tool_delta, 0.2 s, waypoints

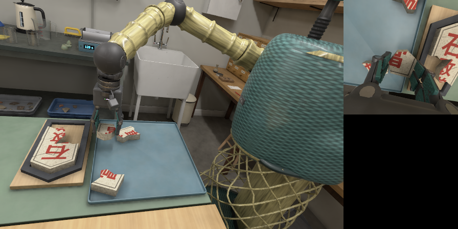R -140 394 536, 0 100 0, -99 0 -15, 57. Camera 1306, 10 49 87, 98 -21 0

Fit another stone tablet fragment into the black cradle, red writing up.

R478555499499499497487
